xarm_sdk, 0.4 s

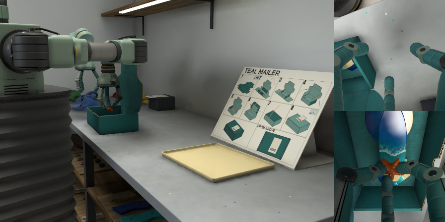R 473 84 87, -1 -1 -100, -67 74 0, 15, tips 0 -13 144, 17 11 146, -13 3 143. L 484 300 149, 0 0 -100, 6 100 0, 71, tips 0 44 147, 38 -22 147, -37 -22 147. Base. Camera -320 -1166 330, 66 73 -18, 74 -67 0
right.set_servo_cartesian([473.2, 84.3, 87.4, -179.7, -0.8, -138.1])
right.set_gripper_position(89)
right.move_thumb(0.0, -13.4, 144.0)
right.move_index(16.8, 10.9, 145.6)
right.move_middle(-12.7, 2.8, 143.0)
left.set_servo_cartesian([484.0, 299.7, 148.5, -179.8, 0.3, 176.3])
left.set_gripper_position(425)
left.move_thumb(0.0, 43.7, 147.1)
left.move_index(37.7, -21.6, 146.6)
left.move_middle(-37.5, -21.8, 146.8)
base.move(0.0, 0.0, 0.0)

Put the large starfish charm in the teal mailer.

right.set_servo_cartesian([474.1, 85.4, 37.0, -179.8, -0.2, -138.1])
right.set_gripper_position(0)
right.move_thumb(0.0, -10.8, 142.4)
right.move_index(7.7, 3.1, 140.7)
right.move_middle(-7.2, 4.2, 141.1)
left.set_servo_cartesian([484.3, 298.3, 148.9, -179.9, 0.3, 176.3])
left.set_gripper_position(428)
left.move_thumb(0.0, 43.8, 147.1)
left.move_index(38.5, -22.1, 146.6)
left.move_middle(-37.7, -22.1, 146.7)
base.move(-0.1, 0.1, 0.0)
